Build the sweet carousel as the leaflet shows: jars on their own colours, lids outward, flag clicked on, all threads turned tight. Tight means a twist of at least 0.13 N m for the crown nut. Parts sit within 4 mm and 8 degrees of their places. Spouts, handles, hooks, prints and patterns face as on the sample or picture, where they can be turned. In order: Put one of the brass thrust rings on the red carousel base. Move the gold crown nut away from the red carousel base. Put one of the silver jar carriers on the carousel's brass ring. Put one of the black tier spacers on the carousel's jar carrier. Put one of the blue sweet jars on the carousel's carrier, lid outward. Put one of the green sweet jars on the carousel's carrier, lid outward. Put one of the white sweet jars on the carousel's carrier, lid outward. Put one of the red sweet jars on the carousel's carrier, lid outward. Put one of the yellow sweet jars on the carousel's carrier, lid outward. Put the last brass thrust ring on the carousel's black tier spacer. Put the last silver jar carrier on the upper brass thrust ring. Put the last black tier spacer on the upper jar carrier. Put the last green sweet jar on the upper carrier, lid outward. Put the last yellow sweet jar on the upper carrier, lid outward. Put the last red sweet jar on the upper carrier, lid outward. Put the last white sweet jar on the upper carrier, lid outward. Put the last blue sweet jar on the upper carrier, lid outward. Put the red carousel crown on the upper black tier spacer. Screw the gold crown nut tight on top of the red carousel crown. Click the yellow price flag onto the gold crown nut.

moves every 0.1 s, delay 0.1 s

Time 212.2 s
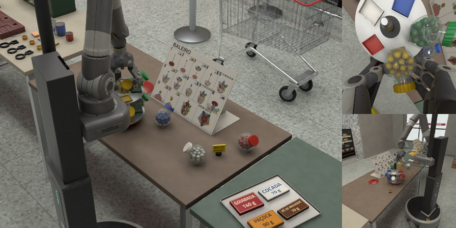C535 R443813745504600498599497516066t500456675i530545678m500546678r470532676e437663688

R500501500
hold
hold
hold
R502503500500499501500
R503507500500498502500
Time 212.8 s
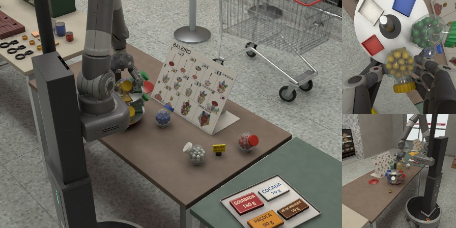C535 R443815745503600499599497516066t500456675i530545678m500546678r470532676e438664690

R503509500500498502500
R501508501500499502500
R500506500
R500505500
hold
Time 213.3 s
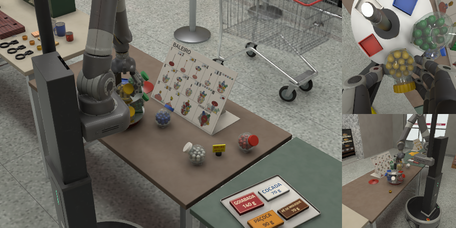C535 R444820745500600498598501519066t500456675i530545678m500546678r470532676e442666695

hold
hold
hold
hold
R500500499t500512498i500490499m500490499r500499500
Rt500499500i500499500m500499500r500499500
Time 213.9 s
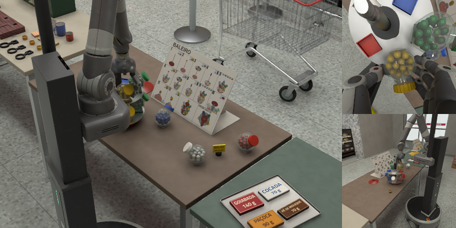C535 R444820745500600498598500519066t500456675i530545678m500546678r470532676e442667695

Rt500498500i500501500m500501500r500501500
R500499500t500498500i500503500m500503500r500503500
Rt500498500i500504500m500504500r500505500
Rt500493500i500508500m500508500r500514501
Rt500491500i500508500r500521501
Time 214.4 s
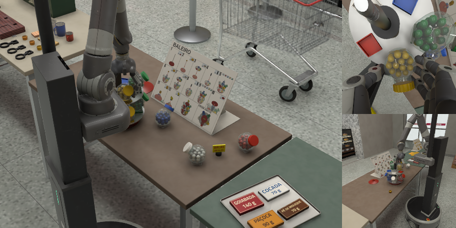C535 R444820745500600498598500519076t500451676i530550678m500551678r470539677e442666695

Rt500493500i500503500m500503500r500516501
Rr500507500
Rr500501500
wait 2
R500495500t500497500i500502500m500502500r500503500
R500488500
